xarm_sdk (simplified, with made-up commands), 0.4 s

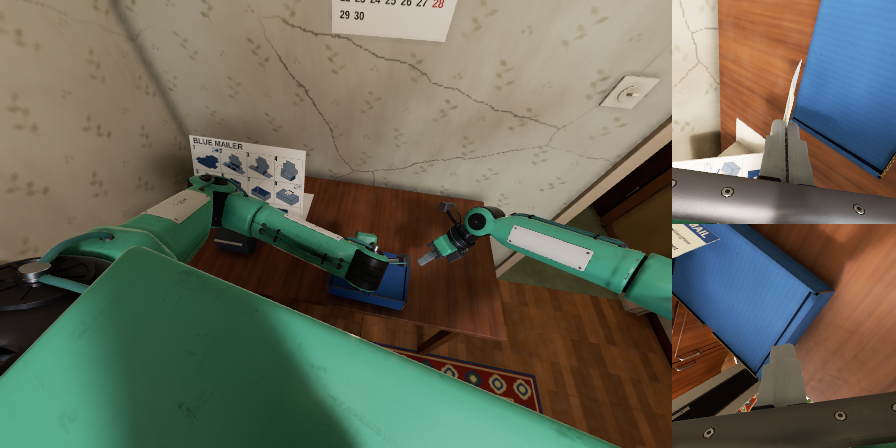R 534 -76 148, -22 42 -88, 73 -53 -44, 0. L 477 104 198, 62 22 -75, -75 -12 -66, 0. Base. Head 22 55. Camera 114 33 831, 53 21 -82, 37 -93 0
right.set_servo_cartesian([534.2, -75.6, 148.0, -153.5, -10.7, 48.6])
right.set_gripper_position(0)
left.set_servo_cartesian([477.2, 104.3, 197.9, -138.8, 5.3, -76.4])
left.set_gripper_position(1)
base.move(0.0, 0.0, 0.0)
head.move(21.9, 54.9)

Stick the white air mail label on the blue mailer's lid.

right.set_servo_cartesian([545.3, -35.0, 137.8, -146.7, -10.2, 45.7])
left.set_servo_cartesian([478.5, 39.9, 196.0, -139.3, 5.2, -77.0])
left.set_gripper_position(0)
